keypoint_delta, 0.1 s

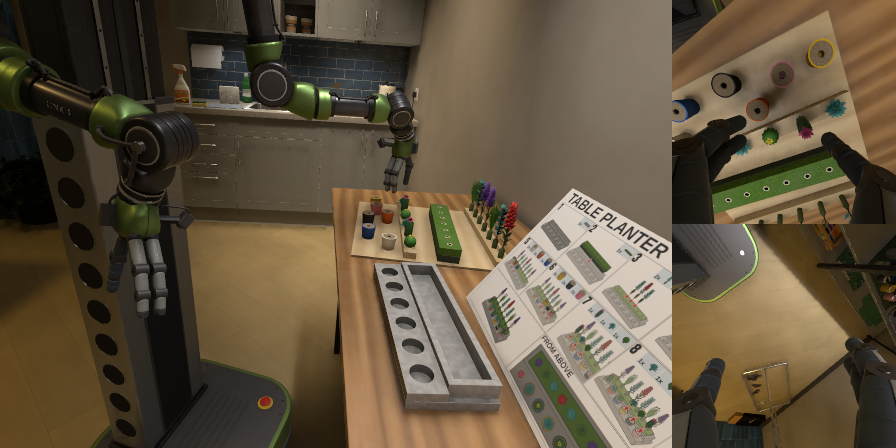R -287 334 465, -3 93 -36, 74 -22 -64, 126, tips 0 -75 146, 12 74 147, -12 74 147. L 216 327 1100, 0 100 1, 59 0 81, 82, tips 0 50 146, 12 -49 147, -12 -49 147. Base. Camera 453, 3 40 92, 100 -6 0

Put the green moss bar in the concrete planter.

R500500500i500500500m500500500 L500500500503500504498500496t500500500i500500500m500500500 B484558442
